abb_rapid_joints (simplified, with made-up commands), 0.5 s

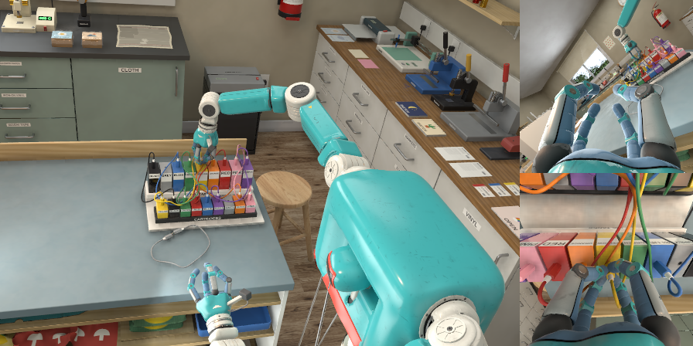R joints 16 101 -36 74 106 -71 26, 331 -709 138, 5 -3 -100, 71 -70 5, 5, tips 0 -5 120, 11 0 122, 0 13 123, -6 0 121. L joints 60 20 -84 82 -132 -33 -75, 414 -150 184, 8 -96 26, -100 -8 0, 31, tips 0 22 123, 22 0 123, 0 -22 123, -22 0 123. Torso joints 513. Base. Camera 623 744 1123, -27 -78 -56, -96 24 12
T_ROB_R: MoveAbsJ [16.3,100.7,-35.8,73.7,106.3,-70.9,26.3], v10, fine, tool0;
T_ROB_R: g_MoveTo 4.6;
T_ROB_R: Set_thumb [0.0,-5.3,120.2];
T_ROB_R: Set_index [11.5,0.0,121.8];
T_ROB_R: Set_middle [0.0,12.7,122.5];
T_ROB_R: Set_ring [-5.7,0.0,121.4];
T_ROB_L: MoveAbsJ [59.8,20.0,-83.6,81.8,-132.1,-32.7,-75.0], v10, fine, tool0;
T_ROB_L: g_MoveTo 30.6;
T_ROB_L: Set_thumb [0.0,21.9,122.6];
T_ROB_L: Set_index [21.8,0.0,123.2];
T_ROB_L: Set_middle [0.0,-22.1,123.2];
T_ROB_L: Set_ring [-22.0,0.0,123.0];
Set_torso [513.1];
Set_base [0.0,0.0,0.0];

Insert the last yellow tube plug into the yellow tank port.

T_ROB_R: MoveAbsJ [15.3,102.3,-35.6,75.6,107.2,-69.7,27.1], v20, fine, tool0;
T_ROB_R: g_MoveTo 0.0;
T_ROB_R: Set_thumb [0.0,23.3,93.5];
T_ROB_R: Set_index [-29.5,0.0,76.9];
T_ROB_R: Set_middle [0.0,-30.8,75.6];
T_ROB_R: Set_ring [33.6,0.0,74.1];
T_ROB_L: MoveAbsJ [59.7,20.1,-83.6,82.0,-132.1,-32.6,-75.0], v10, fine, tool0;
T_ROB_L: Set_thumb [0.0,22.0,122.6];
T_ROB_L: Set_index [21.4,0.0,123.2];
T_ROB_L: Set_middle [0.0,-22.4,123.0];
T_ROB_L: Set_ring [-21.5,0.0,123.0];
Set_base [-0.1,0.0,0.0];
